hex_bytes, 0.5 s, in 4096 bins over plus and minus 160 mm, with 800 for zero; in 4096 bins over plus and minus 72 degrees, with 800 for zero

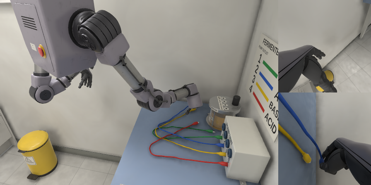R 351 662 997, 64 64 42, -40 -18 90, 7, tips 14 33 124, 21 58 126, 5 53 125, -11 40 60, -27 38 55. L -382 559 1069, -32 88 -35, -21 -42 -88, 96, tips 15 12 123, 26 -105 124, 5 -106 125, -16 -106 122, -40 -102 103. Base. Camera 713, -2 50 86, 100 4 0

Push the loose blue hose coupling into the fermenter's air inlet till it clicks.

7D08067D780F80B812FFF8008008008008008008008008007FE8177D97FD8177D5800800800800800800000800800800800800800800800800800800800800800800800800800
